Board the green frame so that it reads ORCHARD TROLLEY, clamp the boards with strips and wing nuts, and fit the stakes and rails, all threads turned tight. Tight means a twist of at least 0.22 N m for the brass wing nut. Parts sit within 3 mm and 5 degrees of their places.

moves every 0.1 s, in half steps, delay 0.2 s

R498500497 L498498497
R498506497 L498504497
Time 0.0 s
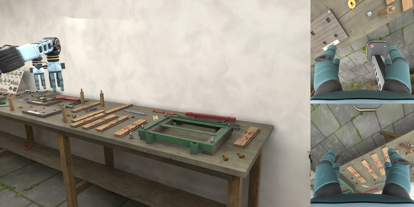C515 R368559586500600500454500589112t519434631i519566631m481566631r481434631e352516512 L310571668500600500546500411112t519566631i519434631m481434631r481566631e234527673

R498518497e500520503 L499518498e504518499
R500534497e500538503 L500534497e504536499
R500544497e500548503 L500542497e504548499
R500538497e500542503 L500538497e504542499
R498524497
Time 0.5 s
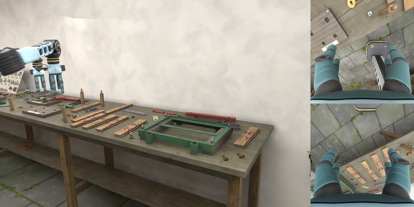C515 R368563586500600500454500589112t519434631i519566631m481566631r481434631e352520512 L310576668500600500546500411112t519566631i519434631m481434631r481566631e234531673

L498508497
hold
hold
R500500497
hold
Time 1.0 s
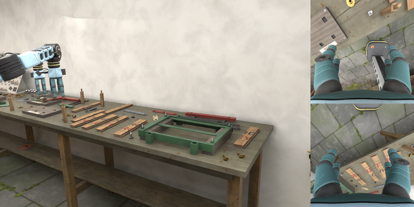C515 R368566586500600500454500589112t519434631i519566631m481566631r481434631e352523512 L310579668500600500546500411112t519566631i519434631m481434631r481566631e234534673

hold
R498496497t500512500i500488500m500488500r500512500 L499502491t500488500i500512500m500512500r500488500
L496508483
Rt500511500i500489500m500489500r500511500 L493518469t500489500i500511500m500511500r500489500
Rt500510499i500490499m500490499r500510499 L489526454t500489499i500510499m500510499r500490499
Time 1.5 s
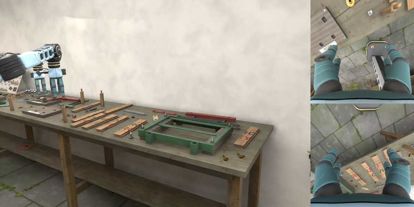C515 R368566586500600500454500589098t519443632i519558632m481558632r481442632e352523512 L310579667500600500546500411098t519557632i519442632m481442632r481558632e234534673

Rt500511500i500490500m500490500r500510500 L489532442t500489500i500511500m500511500r500489500
Rt500511500i500489500m500489500r500511500 L488536438t500489500i500511500m500511500r500489500
Rt500512500i500489500m500489500r500511500 L489534442t500488500i500512500m500512500r500488500
Rt500509500i500489500m500489500r500511500 L490528448t500490500i500511500m500511500r500489500
Rt500505500i500496500m500496500r500504500 L492520461t500495500i500505500m500505500r500495500
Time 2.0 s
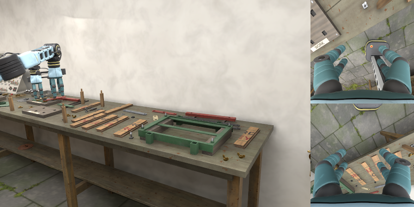C515 R368566586500600500454500589064t519461631i519541631m481541631r481459631e352523512 L308587655500600500546500411063t519539631i519459631m481459631r481541631e233536674

Rt500503500i500496500m500496500r500504500 L494512475t500497500i500505500m500505500r500495500
Rt500503499i500497499m500497499r500503499 L497506485t500498500
Rt500507499i500490499m500490499r500510499 Lt500493499i500510499m500510499r500490499
Rt500502500i500497500m500497500r500503500 Lt500497499i500504499m500504499r500496499
Rt500498500i500500501m500500501r500500501 Lt500501500i500501500m500501500r500499500
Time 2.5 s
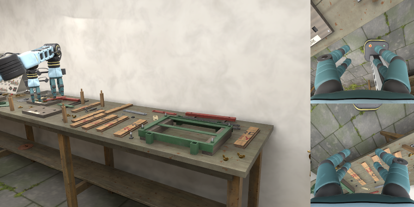C515 R368566586500600500454500589048t519469631i519533631m481533631r481467631e352523512 L307589651500600500546500411047t519531631i519468631m481468631r481532631e234537674

Ri500503500m500503500r500497500 Li500497500m500497500r500503500
Ri500502500m500502500r500498500
hold
hold
R498498494 L498498497
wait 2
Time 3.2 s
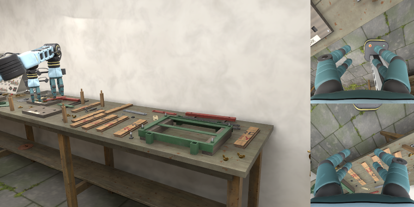C515 R368566586500600500454500589053t519466631i519535631m481535631r481465631e352523512 L307589651500600500546500411051t519533631i519466631m481466631r481534631e234537674

R498498497
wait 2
R499500498
R499506506504504499500
R499520516509508499500
R499536530516516498500e508532501
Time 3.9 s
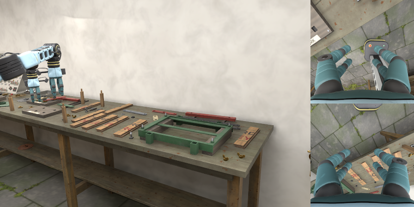C515 R368566586500600500455500589053t519466631i519535631m481535631r481465631e352523512 L307589651500600500546500411051t519533631i519466631m481466631r481534631e234537674

R498552546526522499500e514548502
R493564563536530502500e516564498
R486574578545538505500e517574496
R478576591556546510500e515586494
R469572602566552517500e514602488
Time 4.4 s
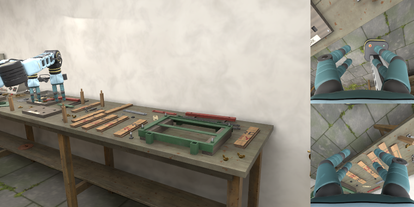C515 R368577597501598518471483594053t519465631i519535631m481535631r481465631e355533512 L307589651500600500546500411051t519533631i519466631m481466631r481534631e234537674

R461560608577558529500e506616481
R458540608588564538500e499624474
R463516600594564544500e491620470
R468490583595560541500e487602468
R474466567590548534500e488574472
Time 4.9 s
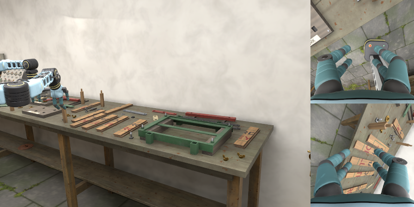C515 R361589621502575566517435574053t519465631i519535631m481535631r481465631e356555509 L307589651500600500546500411051t519533631i519466631m481466631r481534631e234537674

R471448552585530521500e491544477
R463434541577508502500e497516485
R451424532569482473500e501496492
R439414521562456435500e504486492
R429414506555434388500e507476495
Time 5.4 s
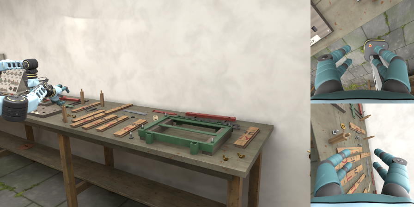C515 R356577634511527596535409522053t519465631i519535631m481535631r481465631e354564505 L307589651500600500546500411051t519533631i519466631m481466631r481534631e234537674

R420426488550418335500e507472495
R409458468548408290500e507470495
R404500447550398265500e507466503
R406546429547388264500e506460513
R420586414534378278500e505454518
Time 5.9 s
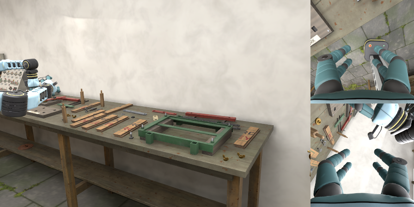C515 R338564632466504594428434477053t519465631i519535631m481535631r481465631e356558504 L307589651500600500546500411051t519533631i519466631m481466631r481534631e234537674

R448612405516376300500e504446527
R486618400497382321500e502446530 Le503502500
R527606400480394340500e500444532
R562582407470408357500e497446531
R588554416465422370500e496448532
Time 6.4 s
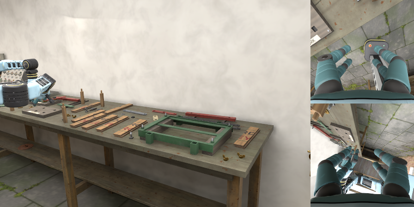C515 R328586613449569552468540414053t519465631i519535631m481535631r481465631e357548507 L307589651500600500546500411051t519533631i519466631m481466631r481534631e234537674

R599526428463434384500e494450526
R602500440465448398500e493458525 Le500494500
R593484452466460414500e493464522
R580472464472470429500e494470519
R563472471478480445500e495476513
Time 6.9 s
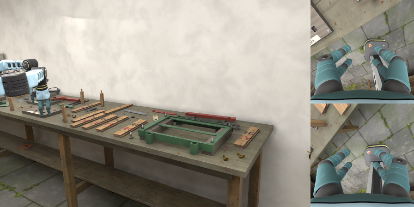C515 R348593597504598517536515408053t519465631i519535631m481535631r481465631e356539512 L307589651500600500546500411051t519533631i519466631m481466631r481534631e234537674

R542476480485486462500e495482511
R525484487491492477500e497490507
hold
hold
R500498497499500498500
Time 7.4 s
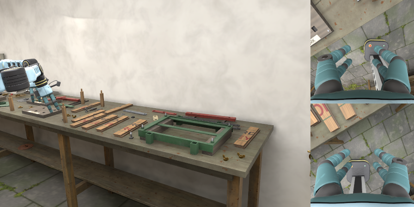C515 R358589593529595508547494412053t519465631i519535631m481535631r481465631e355536513 L307589651500600500546500411051t519533631i519466631m481466631r481534631e234536674

hold
hold
hold
B504500504
B511499511
B520498519
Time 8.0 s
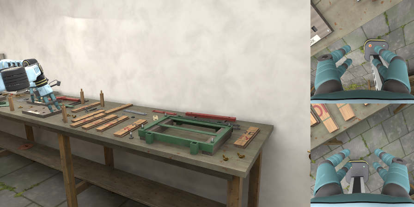C515 R358589594529595508547493412053t519465631i519535631m481535631r481465631e355536514 L307589651500600500546500411051t519533631i519466631m481466631r481534631e234536674

R503502500 B529497527
B537497535
B543497542
B548497546
B552496550
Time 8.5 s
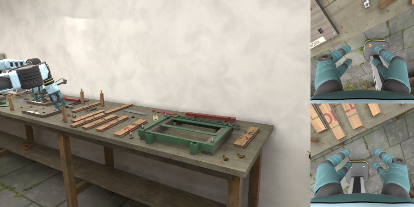C515 R366589609529595511555493417053t519465631i519535631m481535631r481465631e373536533 L310589662500600500554500416051t519533631i519466631m481466631r481534631e235536678

B554496553
B556497555
B556497554
B554496552
B551496549
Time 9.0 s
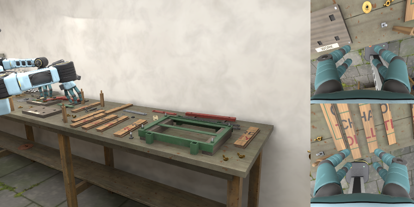C515 R377589648526595516571493430053t519465631i519535631m481535631r481465631e399536571 L311589687500600500571500429051t519533631i519466631m481466631r481534631e235536687

B546497545
B541497540
B534498533
B526498526
B518498517
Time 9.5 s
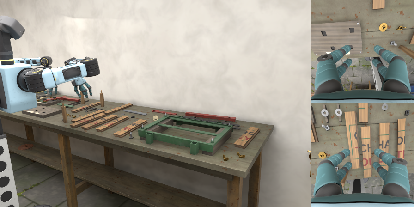C515 R381589676523595520581493441053t519465631i519535631m481535631r481465631e414536605 L310589705500600500581500441051t519533631i519466631m481466631r481534631e233536693

B509499509
hold
hold
hold
hold
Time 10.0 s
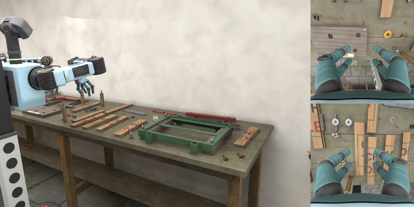C515 R380588684522595521583493445053t519465631i519535631m481535631r481465631e416535612 L308589710500600500583500444051t519533631i519466631m481466631r481534631e233536695

hold
hold
hold
hold
hold
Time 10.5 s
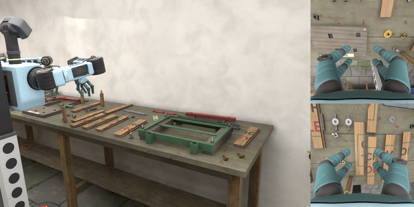C515 R381589684522595521583493445053t519465631i519535631m481535631r481465631e416536612 L308589710500600500583500444051t519533631i519466631m481466631r481534631e233536695

hold
hold
hold
hold
R500508497498500501500t500501501i500499500m500499500r500501500
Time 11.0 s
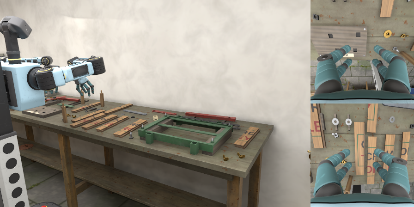C515 R380589684522595521583493445053t519465631i519535631m481535631r481465631e416536612 L308589710500600500583500444051t519533631i519466631m481466631r481534631e233536695

R500520497495500503500
R500542500490502507500t500501500
R498564501487502509500
R500588503482502513500
R500604503477502516500
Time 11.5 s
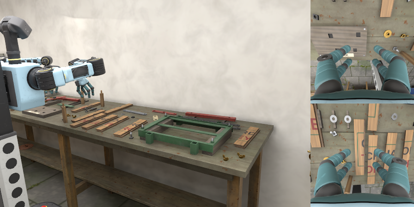C515 R380595684519597516583493445051t519467631i519534631m481534631r481466631e416539614 L308589710500600500583500444051t519533631i519466631m481466631r481534631e233536695

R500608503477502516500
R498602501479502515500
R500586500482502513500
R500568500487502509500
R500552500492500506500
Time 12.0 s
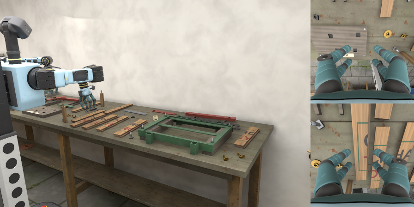C515 R380616685509600500583493445051t519467631i519534631m481534631r481466631e412550618 L308589710500600500583500444051t519533631i519466631m481466631r481534631e233536695

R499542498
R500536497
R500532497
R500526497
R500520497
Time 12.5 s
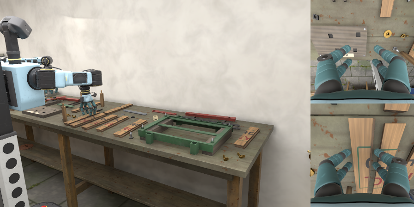C515 R380626685506600496583493445051t519467631i519534631m481534631r481466631e409555620 L308589710500600500583500444051t519533631i519466631m481466631r481534631e233536695

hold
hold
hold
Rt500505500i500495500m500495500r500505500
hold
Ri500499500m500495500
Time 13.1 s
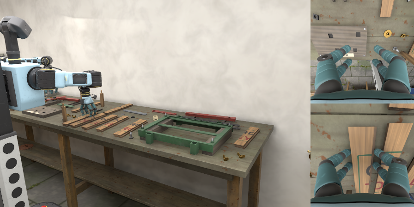C515 R380628685506600496583493445051t519467631i519534631m481534631r481467631e409556620 L308589710500600500583500444051t519533631i519466631m481466631r481534631e233536695

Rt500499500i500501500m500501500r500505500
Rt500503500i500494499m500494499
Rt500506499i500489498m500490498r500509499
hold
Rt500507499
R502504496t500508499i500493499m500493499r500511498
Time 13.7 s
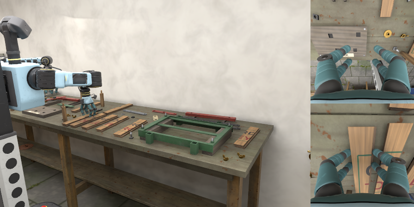C515 R380628685506600496583493445042t519470631i519528630m481528630r481469631e409556620 L308589710500600500583500444051t519533631i519466631m481466631r481534631e233536695

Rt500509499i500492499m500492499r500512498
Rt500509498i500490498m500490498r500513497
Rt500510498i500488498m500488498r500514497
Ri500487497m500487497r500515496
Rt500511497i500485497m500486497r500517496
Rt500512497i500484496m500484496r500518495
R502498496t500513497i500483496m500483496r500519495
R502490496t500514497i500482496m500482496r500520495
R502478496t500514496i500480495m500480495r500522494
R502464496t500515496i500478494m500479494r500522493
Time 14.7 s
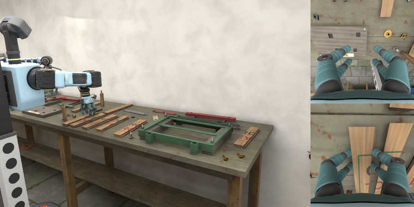C515 R380628685506600496583492445040t519472631i519528630m481528630r481471631e409556620 L308589710500600500583500444051t519533631i519466631m481466631r481534631e233536695

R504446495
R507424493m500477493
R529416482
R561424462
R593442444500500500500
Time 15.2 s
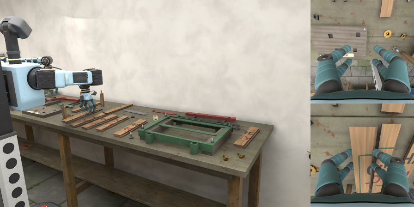C515 R380618684506600496583493445040t519472630i519529631m481528631r481472631e412550618 L308589710500600500583500444051t519533631i519466631m481466631r481534631e233536695

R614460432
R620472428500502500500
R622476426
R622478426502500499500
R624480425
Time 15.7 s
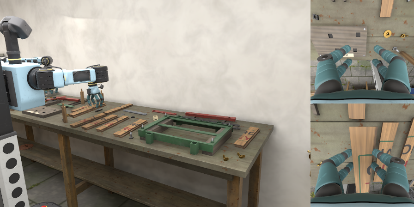C515 R401608673506600498583493445040t519472630i519529631m481528631r481472631e425546601 L308589710500600500583500444051t519533631i519466631m481466631r481534631e233536695

R624480425
R624480425499500498500
R617480427e515486421
R611480432
R598482441
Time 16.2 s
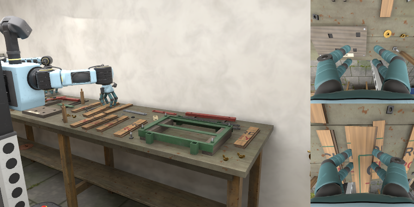C515 R426604658507600499583494445040t519472630i519529631m481528631r481472631e432545580 L308589710500600500583500444051t519533631i519466631m481466631r481534631e233536695

R580484451499500498500
R561488462
R542490473
R525494483
hold
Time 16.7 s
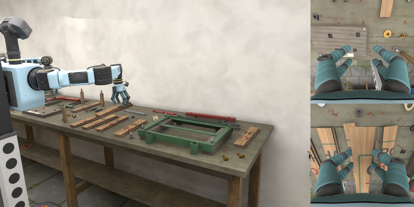C515 R446601646507600499583493445040t519472630i519529631m481528631r481472631e433544571 L308589710500600500583500444051t519533631i519466631m481466631r481534631e233537695

hold
hold
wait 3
R496496501
hold
hold
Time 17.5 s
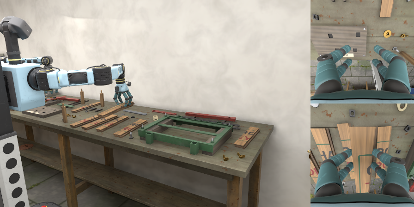C515 R447600646508600499583493445040t519472630i519529631m481528631r481472631e433544570 L308589710500600500583500444051t519533631i519466631m481466631r481534631e233537695

hold
R499498498
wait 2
B500498500
B501490500
B503479500
B505468500
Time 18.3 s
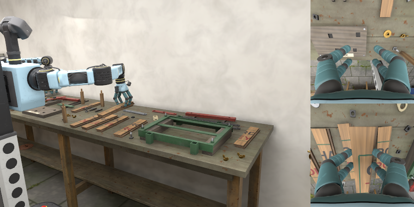C515 R447600646508600499583493445040t519472630i519529631m481528631r481472631e434544570 L309589710500600500583500444051t519533631i519466631m481466631r481534631e235537694

B507459500
B508450500
B509443501
B510439501
B510436500
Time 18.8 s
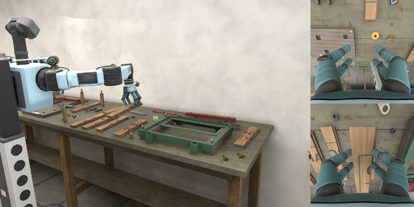C515 R466600637508600499583493445040t519472630i519529631m481528631r481472631e455544560 L328589701500600500583500444051t519533631i519466631m481466631r481534631e256537684

B510435500
B510436500
B509439500
B508443500
B508450501
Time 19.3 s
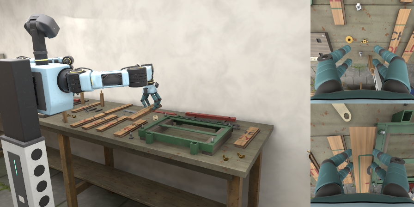C515 R498600622508600499583493445040t519472630i519529631m481528631r481472631e486544546 L359589686500600500583500444051t519533631i519466631m481466631r481534631e286537670

B507458500
B505468500
B503479500
B502490500
hold
